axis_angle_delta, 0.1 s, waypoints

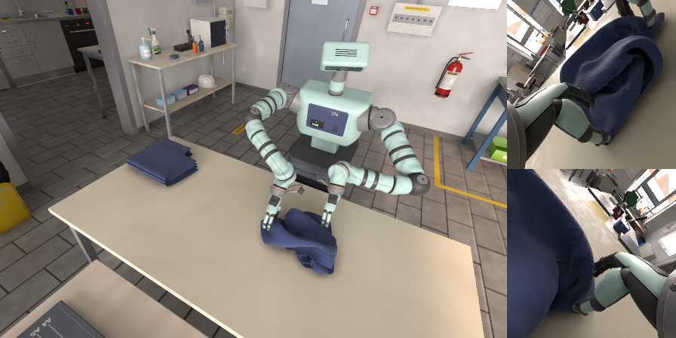R 612 -6 36, 0 0 -100, 100 0 0, 59, tips 13 4 105, 17 75 106, 4 75 105. L 476 167 33, 0 0 -100, -98 -21 0, 57, tips 13 -5 105, 18 -74 105, 4 -74 106. Base. Camera 1267 248 811, -71 -38 -60, -51 86 5

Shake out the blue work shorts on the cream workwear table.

right position: 0.0 0.0 -0.5; gripper: 5.8; thumb: 0.0 0.0 0.0; index: 0.0 0.0 0.0; middle: 0.0 0.0 0.0
left position: 0.1 0.0 -0.3; rotation: 0.02 0.08 -1.00 0.4; gripper: 5.7; thumb: 0.0 0.0 0.0; index: 0.0 -0.1 0.0; middle: 0.0 0.0 0.0
